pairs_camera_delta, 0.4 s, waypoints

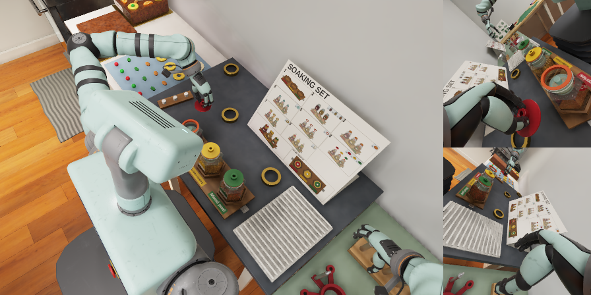R 345 252 669, -2 54 84, -9 -84 54, 67, tips 13 0 104, 20 79 106, 6 79 106. L -67 -162 995, -2 53 85, -77 -55 33, 11, tips 13 -27 104, 21 -51 105, 5 -51 106. Base. Camera 1745, 2 -54 -84

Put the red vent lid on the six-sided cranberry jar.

R: position x=+0 y=+0 z=+0 grip=+1 thumb thumb_x=+0 thumb_y=+0 thumb_z=+0 index index_x=+0 index_y=+0 index_z=+0 middle middle_x=+0 middle_y=+1 middle_z=+0 | L: position x=-34 y=+52 z=-49 rotation rx=-0.6 ry=+1.9 rz=+3.6 grip=-11 thumb thumb_x=+1 thumb_y=-14 thumb_z=-5 index index_x=-2 index_y=+7 index_z=-2 middle middle_x=+0 middle_y=+7 middle_z=-3 | base forward=+0 left=+0 turn_left=+0.0
